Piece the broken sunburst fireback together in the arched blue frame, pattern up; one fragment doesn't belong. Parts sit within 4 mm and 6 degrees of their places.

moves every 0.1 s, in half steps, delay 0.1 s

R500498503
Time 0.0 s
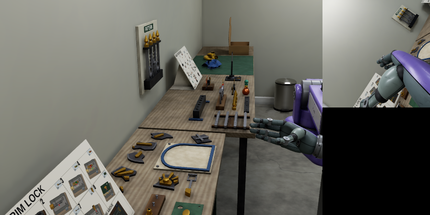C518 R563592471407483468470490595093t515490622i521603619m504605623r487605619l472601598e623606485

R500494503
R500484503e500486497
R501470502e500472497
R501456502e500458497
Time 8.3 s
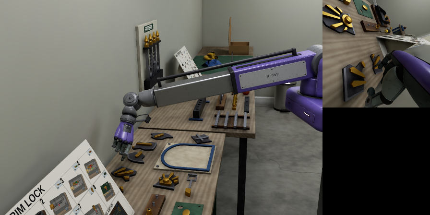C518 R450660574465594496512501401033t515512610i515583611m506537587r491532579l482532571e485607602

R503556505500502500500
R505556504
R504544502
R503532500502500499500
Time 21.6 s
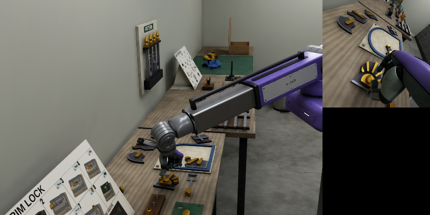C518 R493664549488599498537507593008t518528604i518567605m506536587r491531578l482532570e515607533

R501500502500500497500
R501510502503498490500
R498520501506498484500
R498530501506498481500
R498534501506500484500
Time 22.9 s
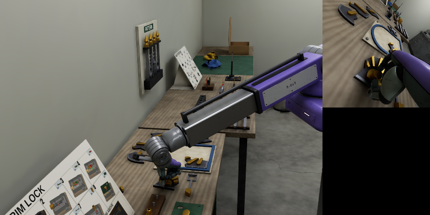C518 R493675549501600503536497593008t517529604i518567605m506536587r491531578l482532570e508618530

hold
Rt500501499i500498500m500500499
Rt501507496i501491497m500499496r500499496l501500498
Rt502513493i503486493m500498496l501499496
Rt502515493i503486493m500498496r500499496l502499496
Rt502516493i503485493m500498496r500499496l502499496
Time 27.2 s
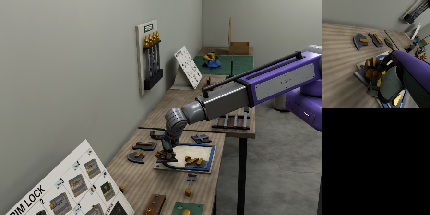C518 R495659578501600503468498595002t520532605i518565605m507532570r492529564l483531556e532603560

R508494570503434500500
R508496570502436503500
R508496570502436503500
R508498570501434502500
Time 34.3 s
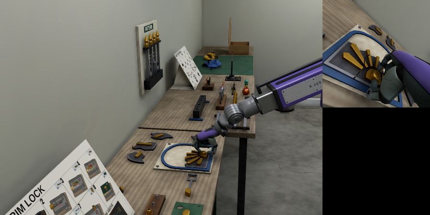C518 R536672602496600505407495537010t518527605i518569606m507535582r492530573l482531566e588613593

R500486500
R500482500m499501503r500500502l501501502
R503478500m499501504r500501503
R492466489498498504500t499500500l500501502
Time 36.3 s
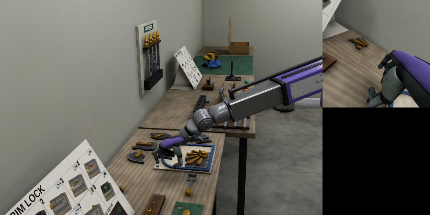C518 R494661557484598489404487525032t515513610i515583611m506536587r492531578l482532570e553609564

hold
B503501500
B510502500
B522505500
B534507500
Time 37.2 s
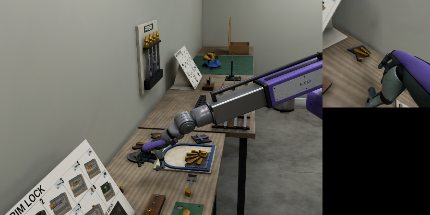C518 R471660549484598489404487525032t515513610i515583611m506536587r492531578l482532570e530609556

B558512500
B556512500
B550510500
B543509500
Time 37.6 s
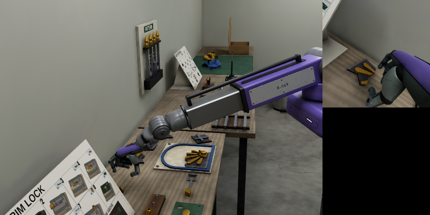C518 R448661542484598489404487525032t515513610i515583611m506536587r492531578l482532570e508609549

B533507500
B521505500
hold
hold
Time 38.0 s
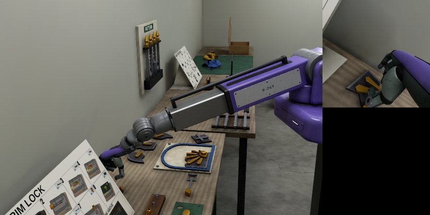C518 R439661538484598489404487525032t515513610i515583611m506536587r492531578l482532570e499608546

hold
R497512502498500494500 B501500500
R495526503496500488500
R493534505496498483500
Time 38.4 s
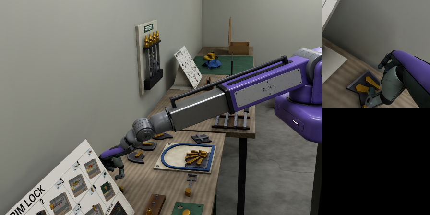C518 R439662539486598489404489525032t515513610i515583611m506536587r492531578l482532570e498609546

R499536506497498485500
R499538506496498488500
R500540503499500491500
R500534503498500494500
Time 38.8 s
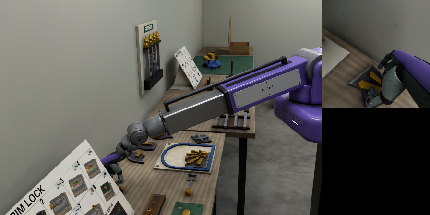C518 R438670539496599486403499524032t515513610i515583611m506536587r492531578l482532570e492614548

R501528502
R502518503
R501514502t501501498i501498498
R501514502t501505497i501495495
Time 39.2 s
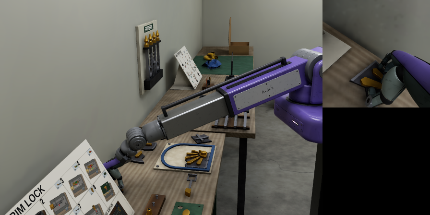C518 R438675539497599486403501524031t515513609i515582610m506536587r492531578l482532570e491618548

R501514502t501505497
R501510502t501505498i501496497
R501506502t499500500i501497499
Rt499502500i500499500
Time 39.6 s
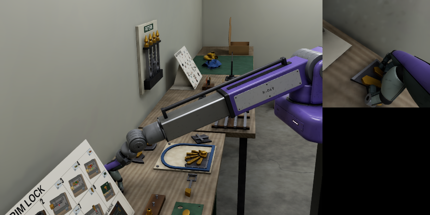C518 R439677539497599486403501525025t517517607i517578606m506536587r492531578l482532570e491619548

Rt499505499i500496499m500499497r500499497l501499498
R505504507501492502500t500510499i501492498m500498496r500499496l501499496
R510502510501484502500t500511498i501491497m500498496r500499496l502499496
R517502520501470502500i502490496m501498496r500499496l502499496
R524502527498456501500t499511497i502489496m501498496r500499496l502500496
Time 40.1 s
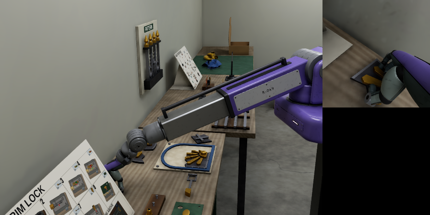C518 R439677540498599486402501518023t518519606i516578606m506534583r492530575l483531566e492619551

R530502533498442501500m501499496r500499496l501499496
R532502536500432503500m500499496r500499496l501499496
R534502535500426503500m500499496r500499496l500499496
R533502533498420501500m500499496r500499496
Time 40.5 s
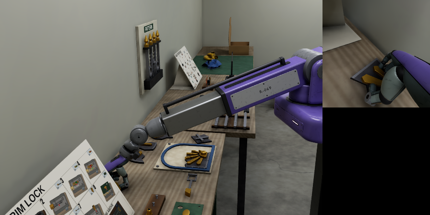C518 R445677545504599487402501481021t518519606i517578606m507533578r492529571l484530561e493619565

R528500529497416502500m500499496r500499496
R523500526497416502500m500499496r500499496l500501498
R518500522497420502500
R513502518498426501500m500500497r500500497
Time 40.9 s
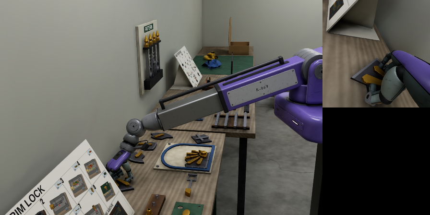C518 R450677551510599490425501433021t517519606i517578605m507532573r492528567l483530558e486619577

R508502511497434500500
R506500508497442500500
R503500505497456500500m500501498r499501498
R501500504498472501500t499507498i501491497m500501499r500501499
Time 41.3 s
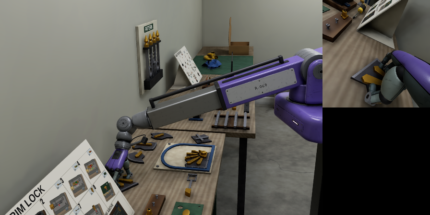C518 R452677553513599495458501409021t518519606i516578605m507532571r492528565l483531557e476620581

R500500503498484501500t500502499i501497499m500500501r500500499
Rt500499500i500501500m500499501r500499500
hold
R501500502497500500500t500499501i500501501
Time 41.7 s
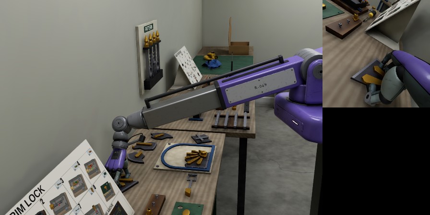C518 R451677553513599497467501406022t518519606i517579605m507532571r492528565l483531557e475620581

Rt500499501i500501502
Rt499497502i499502504
Rt499496502i499502504
Rt499496502i499503504
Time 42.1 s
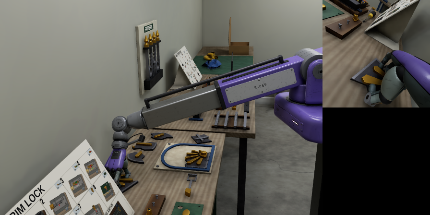C518 R451676553513599495467500406023t517517607i516580608m507531571r492527565l483531557e474620582

Rt499497501
Ri499504502
R502504499
R502502499i499505501
Rt500499500
Rt499499500i499502501m499505515r499504513l499501513
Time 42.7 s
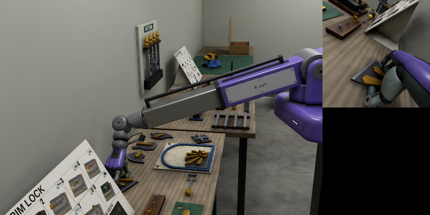C518 R451676553513599495467499406027t516514608i515581610m507531571r492527565l483531557e475620582

Rt499503500i500497500r499503511
Rt500507499i501493499m500503508r499502505l500501507
Rt500508499i501492499m500499496r500499496l501500497
R501500502i501492498m500498496r500499496l502500496
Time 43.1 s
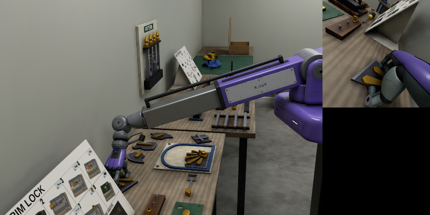C518 R451676553513599495467499406026t516516608i515580609m506536584r491530576l482531568e475620582

R502494503500500500500t500503499i501496498m500499496r500499496l502500496
R501488502t500502499i500498498m500499496r500499496l501500496
R503482500t500500499i500500499r500499496
R503478500r500500497l500499500
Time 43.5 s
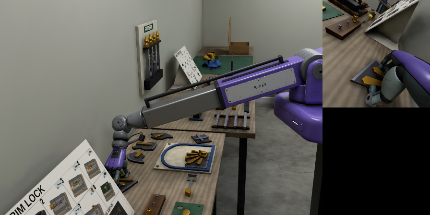C518 R451675553513599495467500406022t515518607i516578608m506533577r492529570l484531561e475618582

R503476500i500501499m500500501r500501499l500500503
R503462500501510502500t500496501i500503500m500503509r500501506l499501507
R502442499502528503500
R503434500505550507500m500503508
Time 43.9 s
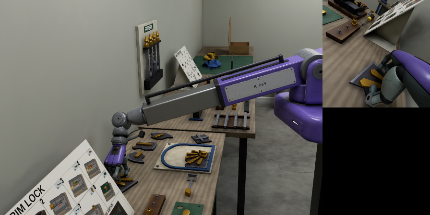C518 R451670553513599495463500407025t516517607i516579607m506534581r492529573l483531564e477612581

R503444500504566509500t500499500r500501503l500501502
R504462499505576511500t499497502i499503503l500501502
R502474499504582512500m500500501l500501502
R502482499502584513500r499501501l500500503
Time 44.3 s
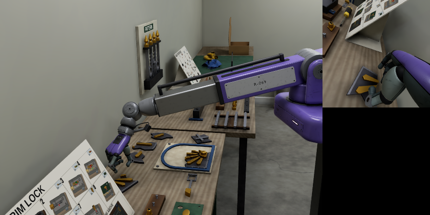C518 R451660553505600494427500432031t515514609i515582609m506536586r492530577l482532568e493604576

R503488500501582512500t500499501
R504492499498584511500r500501501
R504494499497582510500
R503496498495582511500
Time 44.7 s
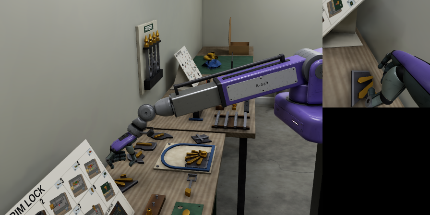C518 R451658552495600494402494480033t515512610i515583611m506536587r491531578l482532570e506604565

R502498499492582510500
R502502499491582511500
R502504499488582511500
R502506499488582511500
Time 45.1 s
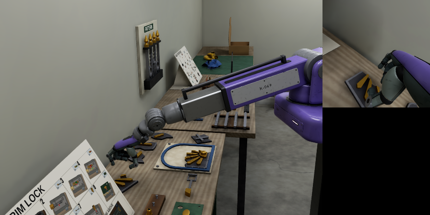C518 R451658552485599493406488533033t515512610i515583611m506536587r492532578l482532570e510606552

R500508500485582510500
R500510500484582509500
R501514502482582510500
R503518500481576508500
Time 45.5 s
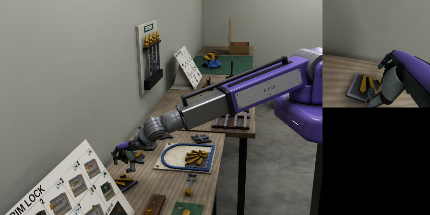C518 R451659552476597493433489573033t515512610i515583611m506536587r492532578l482532570e508608544

R501522502481568508500
R500522500485554506500
R500522500490536502500
R503516500494518502500
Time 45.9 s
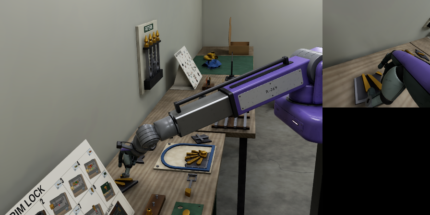C518 R451664551467594494475497597033t515512610i515583611m506536587r492532578l482532570e500611535

hold
R501500502500502500500
hold
hold
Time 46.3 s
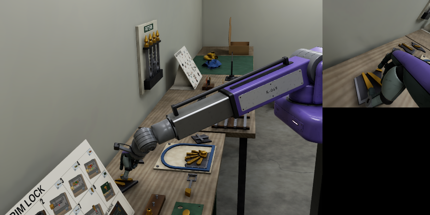C518 R451665551466594494480499598033t515512610i515583611m506536587r492532578l482532570e500612535

R502510503497498500500
R502520503
R501530504497498500500
R501532504
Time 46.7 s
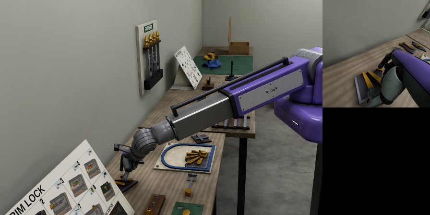C518 R451668551467594493479500598033t515512610i515583611m506536587r492532578l482532570e500615536

R502530503
R501526502
R501520502
R501514502
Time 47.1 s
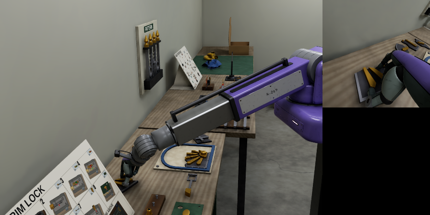C518 R451674552467594492479500598033t515512610i515583611m506536587r492532578l482532570e499620536

R501510502
R501510502t500502498i500498498
R501512502t501506497i501495495
R500512500t500506497
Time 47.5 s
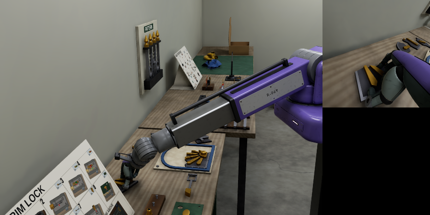C518 R451676552467594492479501598031t516513609i515583609m506536587r492532578l482532570e499621536

R500510500t500505498i501494497
Rt500505498i500501500
Rt500504498i500500501
Rt500503500i501496500r500500499
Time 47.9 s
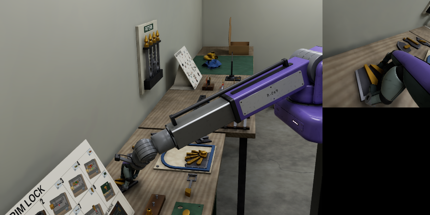C518 R451677552467594492479500598024t517519606i516580606m506536587r492532578l482532570e499622536

Rt500508498i501489497m500499497r500499496l501500498
Rt501515497i503482494m500498496l502499496
Rt501517495i503481493m500498496r500499496
Rt501518495i503481493m500498496r500499496l502499496
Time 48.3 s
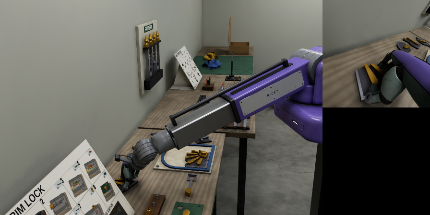C518 R451677552467594492479500598022t517520606i516578605m506535583r492531575l483531567e499622536

Rm500498496r500499496l501499496
Rm500499496r500499496l501499496
R498502501t501518494m500499496r500499496l501499496
R498498501m500499496r500499496l501500497
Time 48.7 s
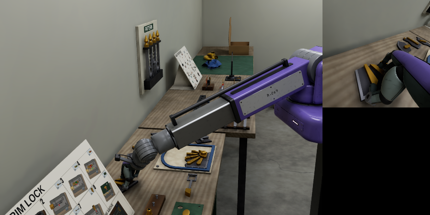C518 R451677552467594492479501598021t517520606i516578605m506533579r492530572l484530562e499622536

R498494501m500499496r500499496l501500497
R500488503m500499496r500499496
R501480502m500499496r500499496l500501498
R501472502
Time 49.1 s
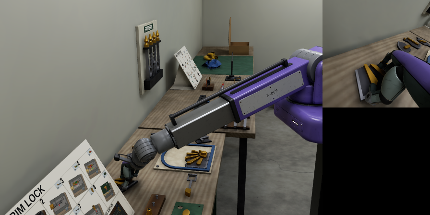C518 R450676552467594492479501598020t517520607i516578605m507532574r492528567l484530558e499621536

R503464500500498500500t501518493m500500497r500500497
R504456502
R504456502500500500500
R502458503m500501499r500501498
